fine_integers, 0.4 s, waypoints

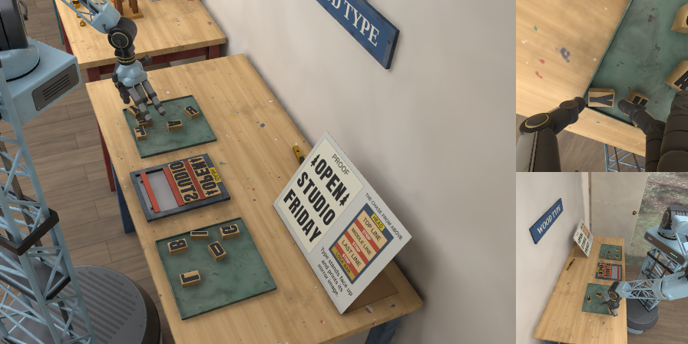R 565 89 912, -1 -4 -100, -23 -97 4, 56, tips 0 -41 176, 30 122 159, 0 38 178, -30 125 157. Base. Camera -603 -1003 2139, 64 31 -71, 49 -87 5
56517,8866,91242,30834,-3583,-140,5614,0,-4099,17562,3034,12219,15925,0,3844,17792,-3034,12465,15703,0,0,0

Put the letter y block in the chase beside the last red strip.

56567,8891,89684,30836,-3693,-116,5595,0,-4061,17563,3034,12530,15622,0,3852,17786,-3034,12459,15710,-1,-2,0
